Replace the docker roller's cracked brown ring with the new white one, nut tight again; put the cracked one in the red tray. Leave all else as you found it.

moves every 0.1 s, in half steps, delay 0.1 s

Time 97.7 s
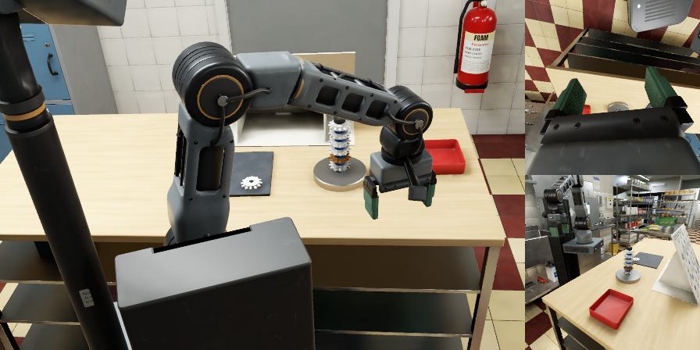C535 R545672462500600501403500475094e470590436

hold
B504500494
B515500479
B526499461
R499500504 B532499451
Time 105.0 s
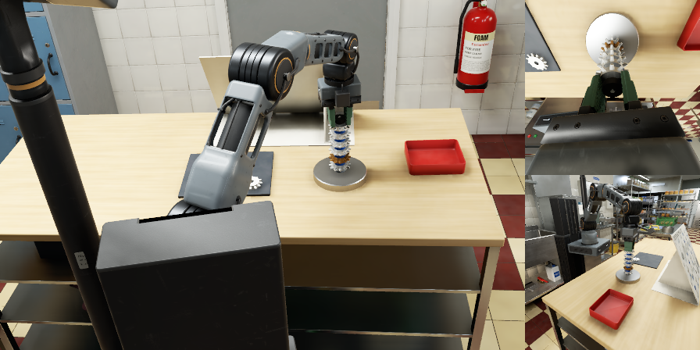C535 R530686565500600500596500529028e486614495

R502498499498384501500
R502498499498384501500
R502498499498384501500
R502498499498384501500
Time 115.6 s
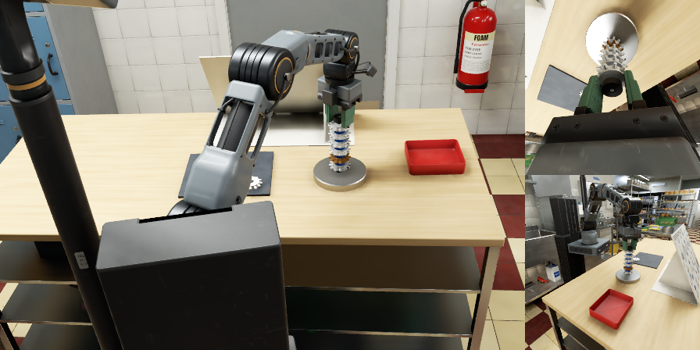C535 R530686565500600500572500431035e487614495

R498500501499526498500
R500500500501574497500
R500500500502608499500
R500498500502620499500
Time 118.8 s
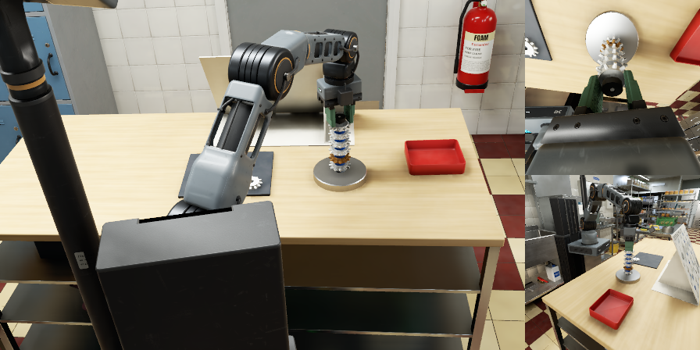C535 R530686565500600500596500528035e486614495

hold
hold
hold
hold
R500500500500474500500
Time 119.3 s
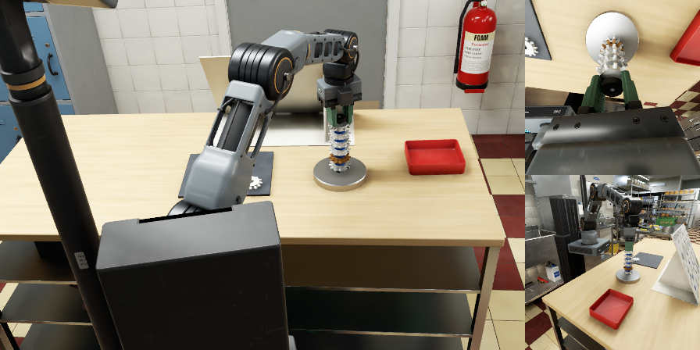C535 R530686565500600500596500528029e486614495

R500500500500428500500
R500500500500392500500
R500500500500380500500
R500500500498380501500
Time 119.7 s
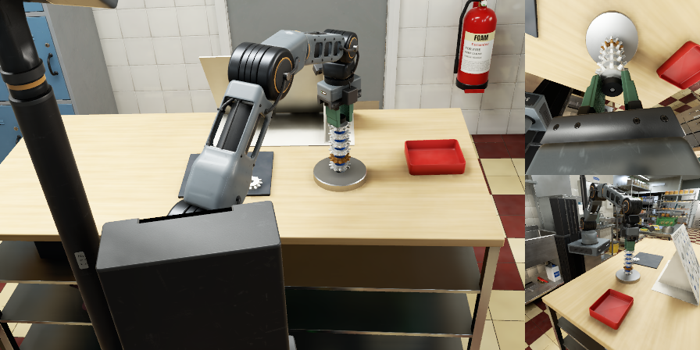C535 R530686565500600500568500574029e486614495

R500500500498378501500
R500500500498378501500
R500500500498378501500
R500500500498378501500
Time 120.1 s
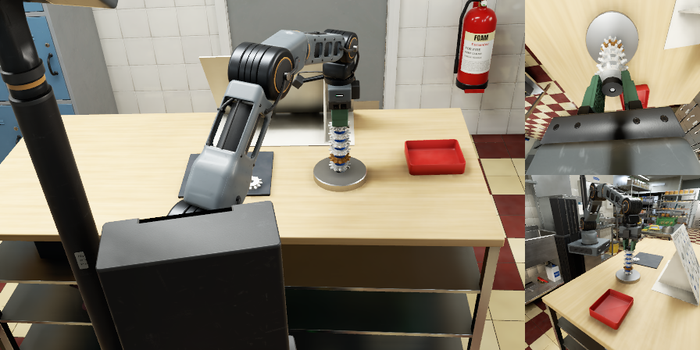C535 R530686565500600501487499599029e486614494

R500500500497378499500
R500500500497378499500
R500500500497378499500
R500500500497378499500
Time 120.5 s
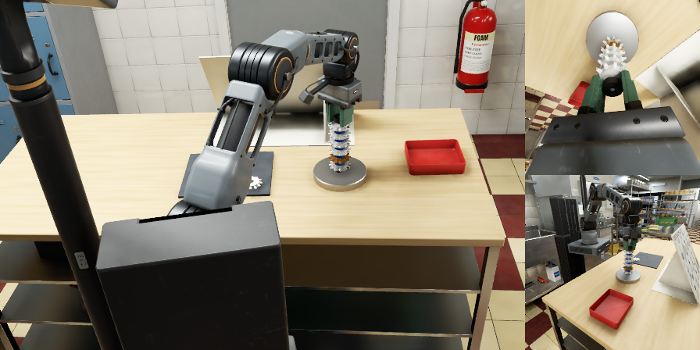C535 R530686565500600501416499554029e486614495

R500500500497380499500
R502500499497380499500
R502500499499378498500
R502500499499378498500
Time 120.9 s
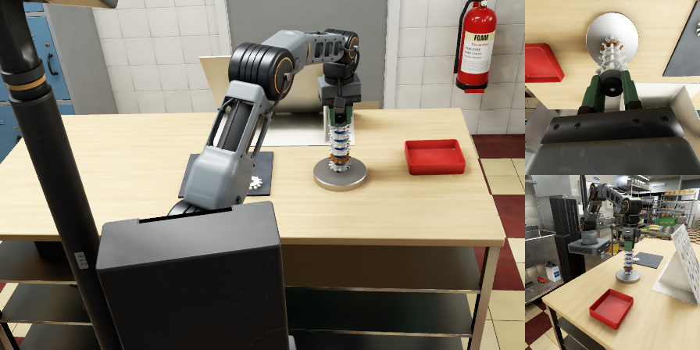C535 R530686565499600500404500471029e486614495

R502500499499378498500
R502500499499378498500
R502500499499378498500
R502500499500378500500
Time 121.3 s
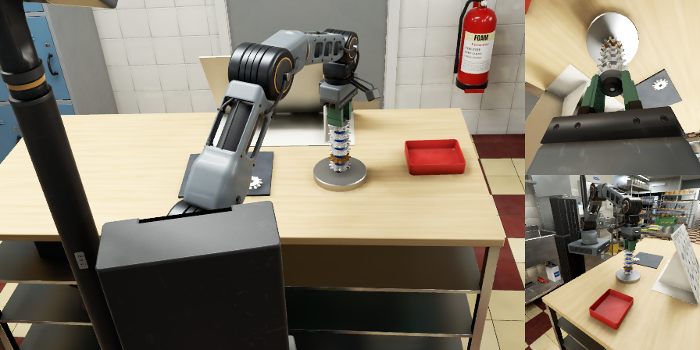C535 R530686565500600500451500413029e486614495

R502500499500378500500
R502500499499378498500
R500500500498378501500
R500500500498404501500
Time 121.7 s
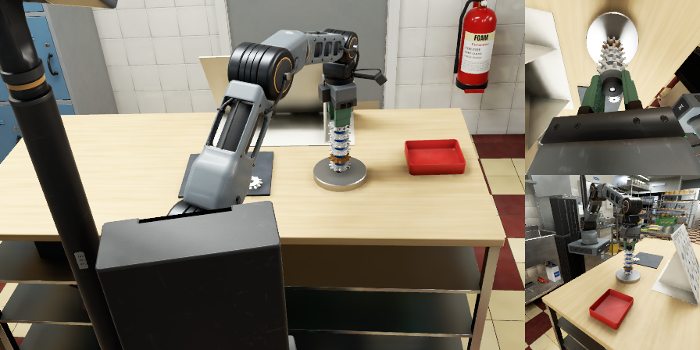C535 R530685565500600500546500411029e486614495

R500500500499450498500
hold
hold
R502500499500500500514
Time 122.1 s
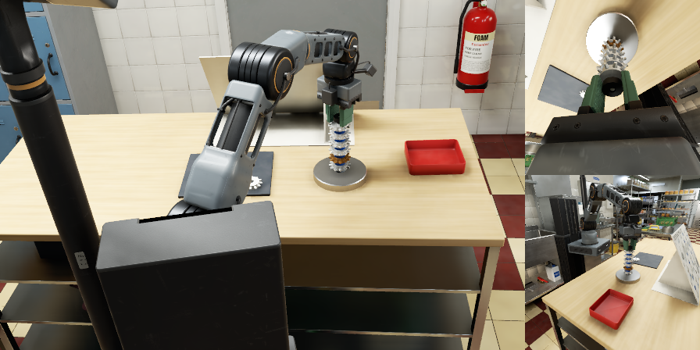C535 R530685565500600500572500431029e486614495

R502500499500500500507
hold
hold
hold
hold
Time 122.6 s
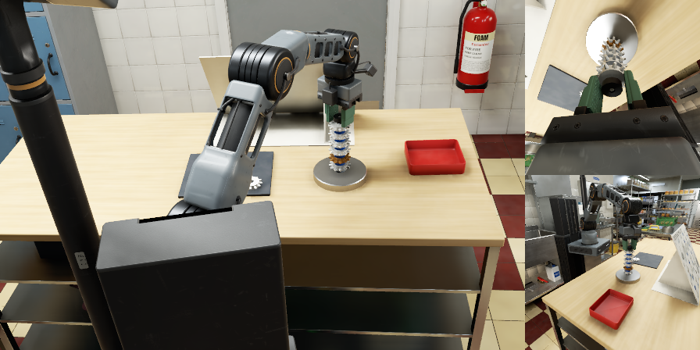C535 R530685565500600500572500431036e486614495

R498500501500508500500
R500500500500548500500
R500500500500592500500
R500500500500614500500
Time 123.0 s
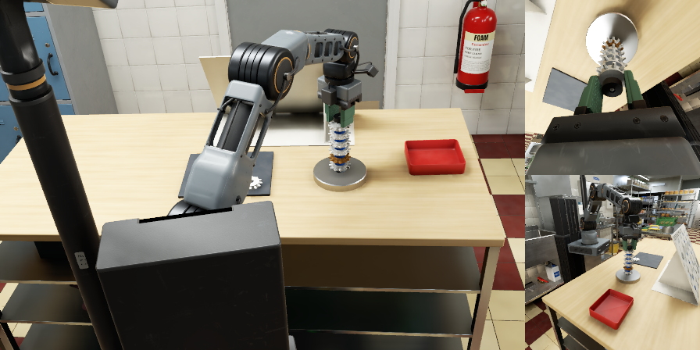C535 R530685565500600500555500417036e486614495

R500500500500618500500
R500500500500620500500
R500500500499620498500
R500500500499620498500
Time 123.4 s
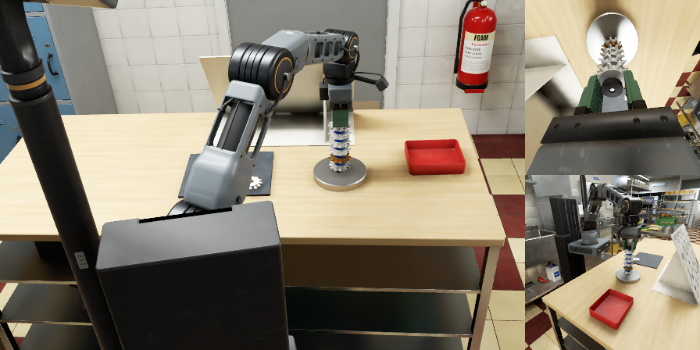C535 R530686565500600500473500404036e486614495

R498500501502620499500
R500500500502620499500
R500498500502618499500
R500500500500618500500
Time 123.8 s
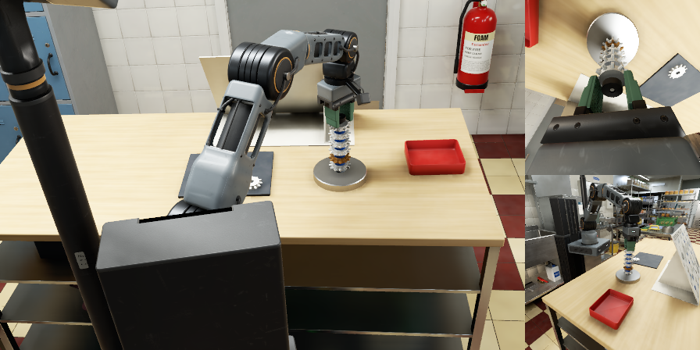C535 R530685565500600500410500457036e486614495

R500500500500620500500
R500500500500620500500
R500500500502620499500
R500500500502618499500
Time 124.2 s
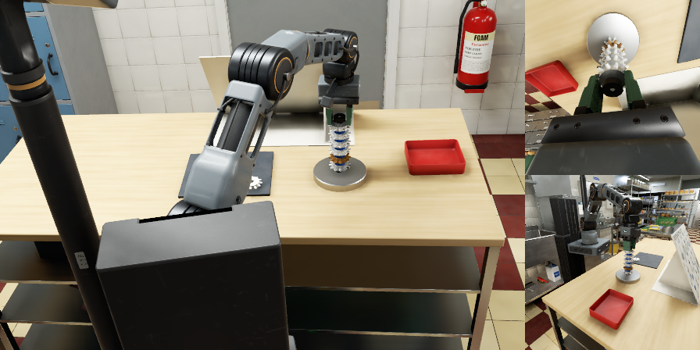C535 R530685565500600500408500540036e486614495

R500500500502618499500
R500500500500620500500
R500500500500620500500
R500500500502620499500
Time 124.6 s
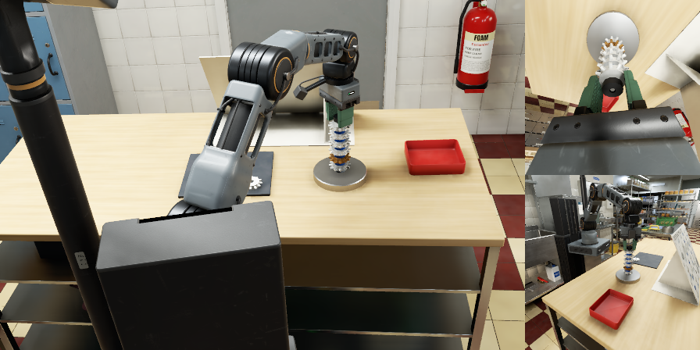C535 R530685565500600500470500595036e486614495

R500500500502620499500
R500498500502620499500
R500500500500610500500
R500500500500572500500
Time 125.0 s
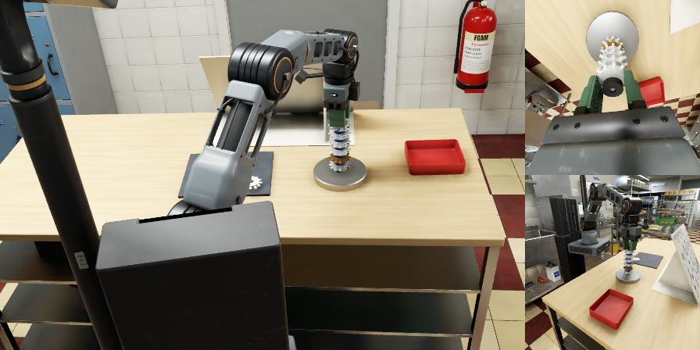C535 R530685565500600500552500585036e486614495

hold
hold
hold
R500500500500500500483
hold
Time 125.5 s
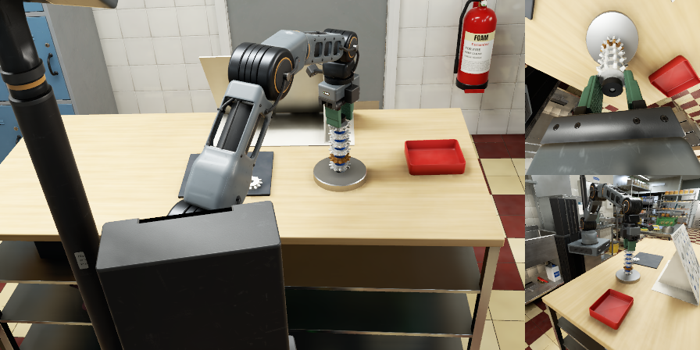C535 R530685565500600500570500572036e486614495

hold
hold
hold
hold
R500500500500474500500
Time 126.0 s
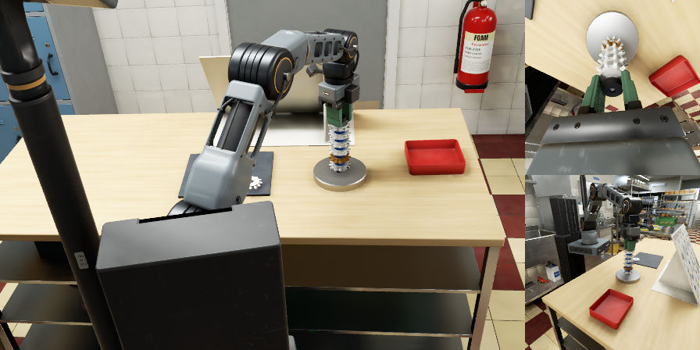C535 R530685565500600500570500572028e486614495

R500500500500428500500
R500500500500394500500
R500500500498382501500
R500500500498382501500
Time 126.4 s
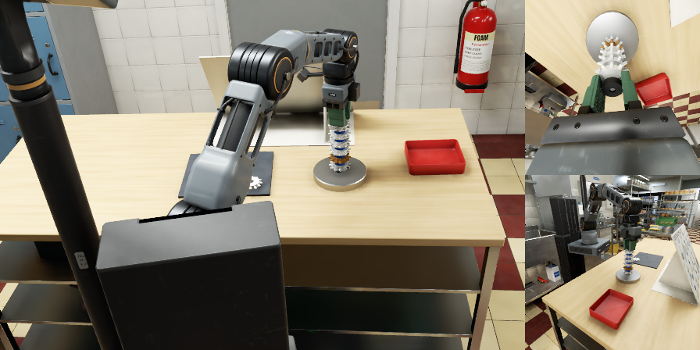C535 R530685565500600500523500597028e486614495

R500500500498380501500
R500500500498380501500
R500500500498380501500
R500500500498380501500
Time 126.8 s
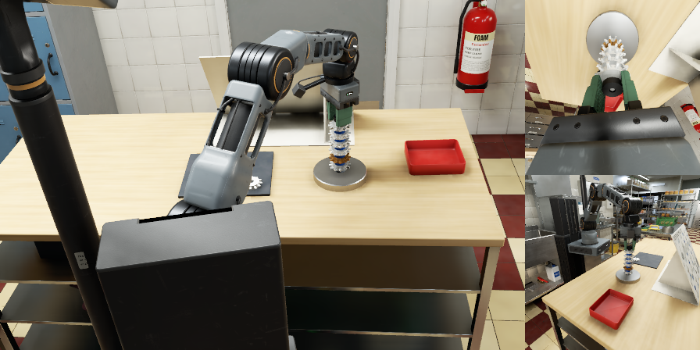C535 R530685565500600501441500581028e486614494

R500500500497382499500
R500500500497382499500
R500500500497380499500
R500500500497380499500
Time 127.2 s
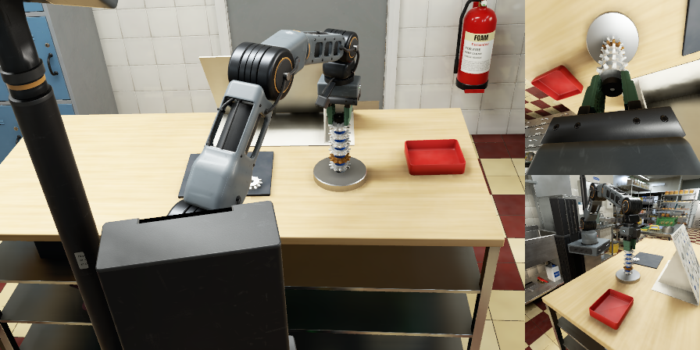C535 R530685565500600500400500509028e486614495

R500500500499380498500
R500500500500380500500
R500500500500380500500
R500500500500380500500
